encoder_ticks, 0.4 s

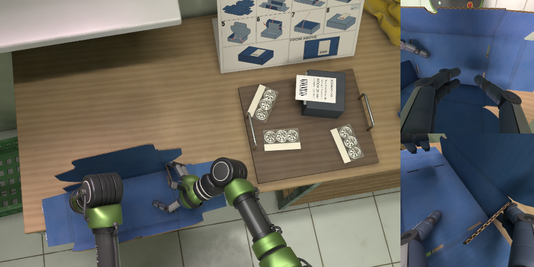R joints -16 10 66 56 -85 5, 519 75 26, 41 69 -60, 90 -40 16, 96, tips 0 -56 145, 12 57 147, -12 57 147. L joints -4 3 100 -33 -102 -91, 483 231 86, 4 -13 -99, -2 99 -13, 25, tips 0 22 146, 12 -21 147, -12 -20 147. Torso joints 691. Base. Camera 280 0 1354, 27 -4 -96, -17 -98 0
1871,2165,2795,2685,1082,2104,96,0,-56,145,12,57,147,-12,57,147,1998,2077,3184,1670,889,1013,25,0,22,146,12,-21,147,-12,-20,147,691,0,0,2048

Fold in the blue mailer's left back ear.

1865,2161,2793,2672,1100,2100,97,0,-57,146,12,56,147,-12,55,147,2244,2140,3134,1844,914,860,12,0,15,144,12,-15,146,-12,-15,146,691,0,0,2048
